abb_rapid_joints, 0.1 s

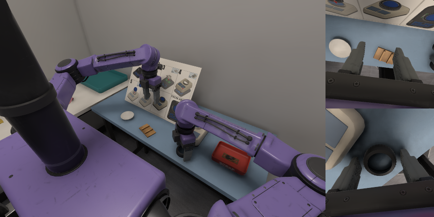R joints 90 38 89 120 -56 -108 -22, 391 -73 815, 0 0 -100, -66 -75 0, 76. L joints 103 44 92 101 -36 -123 -85, 492 164 931, 0 0 -100, -9 -100 0, 54. Torso joints 616. Base. Camera 15 -242 1348, 65 46 -61, 57 -82 -2
T_ROB_R: MoveAbsJ [89.6,37.9,89.0,120.2,-56.3,-108.1,-22.0], vmax, fine, tool0;
T_ROB_R: g_MoveTo 75.8;
T_ROB_L: MoveAbsJ [103.1,44.2,91.5,101.1,-36.2,-122.5,-84.7], vmax, fine, tool0;
T_ROB_L: g_MoveTo 54.4;
Set_torso [616.1];
Set_base [0.0,0.0,0.0];

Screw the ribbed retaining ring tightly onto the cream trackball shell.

T_ROB_R: MoveAbsJ [89.6,37.9,88.9,120.1,-56.3,-108.1,-22.0], vmax, fine, tool0;
T_ROB_R: g_MoveTo 48.8;
Set_base [0.1,0.0,0.0];
